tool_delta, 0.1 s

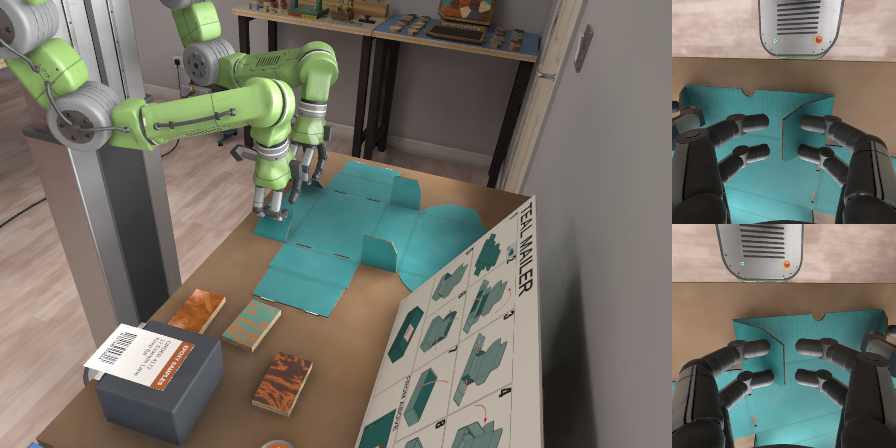R -78 552 824, 7 98 21, 32 -22 92, 24, tips 18 -21 130, 18 19 129, -18 19 129, -18 -19 129. L -37 552 939, -8 97 -21, 33 22 92, 29, tips 18 23 132, 18 -23 131, -18 -23 131, -18 23 131. Base. Camera 593, 4 58 82, 100 -6 0

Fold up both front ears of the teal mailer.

R500496522499500500506t500497501i500503501m500503501r500492503 L501504522501500500502t500502500i500500500m500500500r500500500 B500500500
